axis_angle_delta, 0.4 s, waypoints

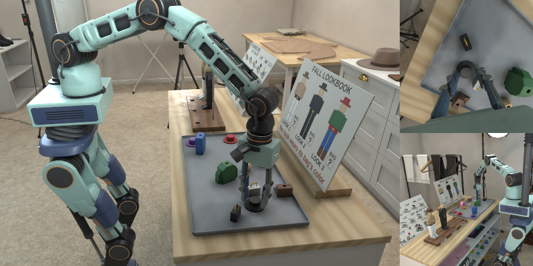R 540 -374 38, 0 0 -100, -75 66 0, 47. Base. Camera 319 -1039 586, 9 89 -45, 99 -11 -2

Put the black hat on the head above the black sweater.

position: 0.0 0.0 -0.4; rotation: -0.61 0.26 0.75 0.3; gripper: 2.3
base: 0.0 0.0 0.0
